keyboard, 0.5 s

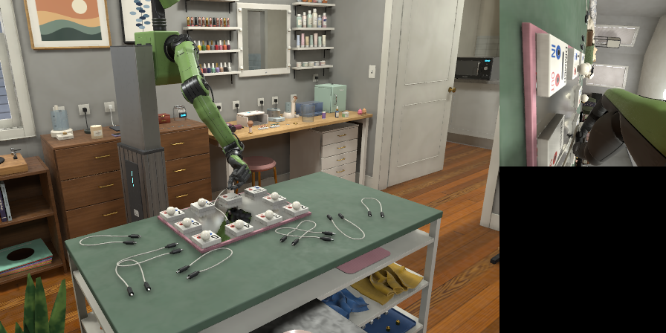R -74 509 1410, -44 50 -75, 81 -13 -57, 1, tips 15 36 124, 16 59 125, 7 45 66, -10 42 58. Base. Camera 1415, -1 29 96, 100 2 0

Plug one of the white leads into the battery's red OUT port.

> a4 r28 s24 k7 e3 j1 x1
